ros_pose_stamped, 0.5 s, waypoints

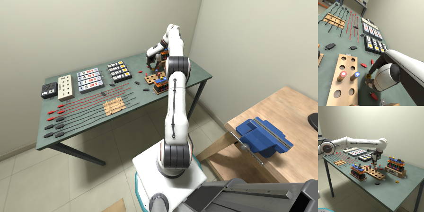R 706 -276 55, 2 2 -100, 55 84 3, 6, tips 21 48 176, 22 88 178, 10 62 90, -14 59 80, -31 59 73. Base. Camera 5 115 589, 50 -32 -80, -54 -84 0
pose: {position: {x: 0.7063, y: -0.2761, z: 0.0552}, orientation: {x: 0.287, y: 0.958, z: 0.015, w: 0.007}}
gripper: {position: 0.0062}
thumb: {thumb_x: 0.0210, thumb_y: 0.0478, thumb_z: 0.1765}
index: {index_x: 0.0217, index_y: 0.0882, index_z: 0.1778}
middle: {middle_x: 0.0095, middle_y: 0.0625, middle_z: 0.0903}
ring: {ring_x: -0.0143, ring_y: 0.0590, ring_z: 0.0805}
little: {little_x: -0.0308, little_y: 0.0588, little_z: 0.0730}
base: {forward: 0.0000, left: 0.0000, turn_left: 0.000}

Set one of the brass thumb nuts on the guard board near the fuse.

pose: {position: {x: 0.6527, y: -0.2533, z: 0.1093}, orientation: {x: 0.405, y: 0.914, z: 0.012, w: 0.008}}
gripper: {position: 0.0000}
thumb: {thumb_x: 0.0230, thumb_y: 0.0578, thumb_z: 0.1735}
index: {index_x: 0.0226, index_y: 0.0793, index_z: 0.1754}
middle: {middle_x: 0.0095, middle_y: 0.0641, middle_z: 0.0887}
ring: {ring_x: -0.0147, ring_y: 0.0598, ring_z: 0.0804}
little: {little_x: -0.0307, little_y: 0.0596, little_z: 0.0721}
